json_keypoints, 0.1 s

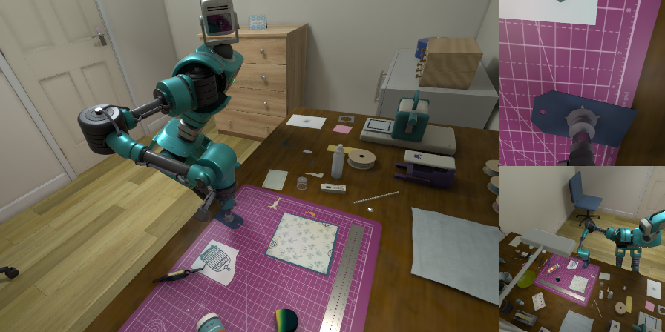R 206 -481 2, 0 0 -100, -100 0 0, 40. Camera 389 -918 496, -20 79 -58, 98 19 -9
{"arm": {"points": [205.3, -481.6, 121.5, 235.5, -481.5, 1.6, 175.5, -481.4, 1.5]}}

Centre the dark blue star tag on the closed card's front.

{"arm": {"points": [205.2, -481.6, 120.6, 215.5, -481.5, 0.7, 195.5, -481.5, 0.6]}}
